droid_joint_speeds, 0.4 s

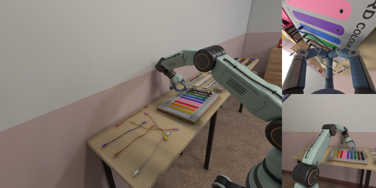R joints 16 41 57 -31 90 12, 501 -283 64, -44 -46 -77, 87 -44 -23, 4, tips 0 -12 133, 7 3 131, -9 7 133. Torso joints 87. Base. Camera 53 584 495, 66 -62 -42, -72 -69 -9

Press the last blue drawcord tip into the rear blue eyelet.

[-0.03, 0.01, 0.05, 0.00, -0.03, 0.06, 1.00, 0.000, 0.000, 0.000, 0.000, 0.000, 0.000, 0.000, 0.000, 0.000, 0.000, 0.000, 0.000, 0.000]
